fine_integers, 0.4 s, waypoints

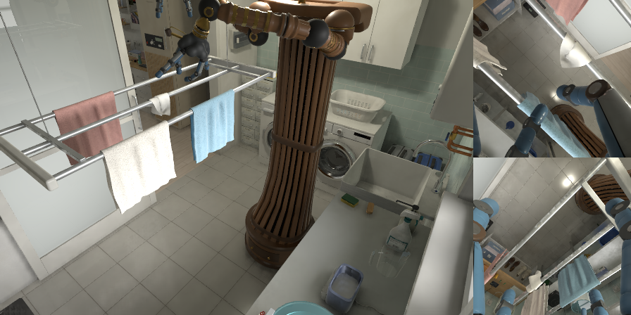R 517 -479 1922, 0 0 -100, 0 100 0, 195, tips 0 -110 179, 109 0 179, 0 109 179, -109 0 179. L 838 -104 1757, 17 -42 -89, -1 -91 42, 26, tips 0 23 178, 146 0 158, 0 -23 179, -146 0 158. Camera 1679 827 2177, -65 -51 -56, -61 79 0
51659,-47945,192232,4,-31394,-1,19540,0,-10959,17893,10939,2,17899,3,10939,17899,-10940,3,17898,83847,-10384,175710,26930,460,2388,2635,0,2292,17845,14612,0,15751,17,-2304,17898,-14560,0,15760

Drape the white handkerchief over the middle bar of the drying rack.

done
